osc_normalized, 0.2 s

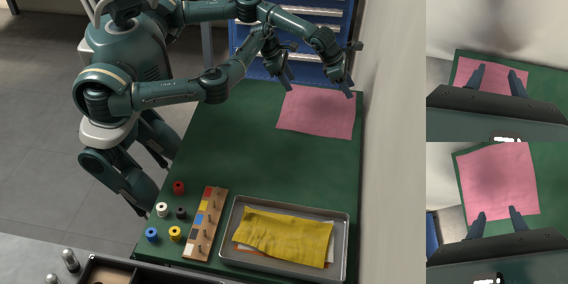R 518 179 104, 48 0 -87, 0 -100 0, 51. L 717 174 110, 51 0 -86, -1 -100 0, 51. Base. Camera 647 -1089 1076, -22 67 -70, 96 26 -6

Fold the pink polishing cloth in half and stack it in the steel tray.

[0.017, -0.001, -0.126, 0.000, 0.000, 0.000, 0.08, 0.020, -0.003, -0.135, 0.000, 0.000, 0.000, 0.07, 0.000, 0.000, 0.000]
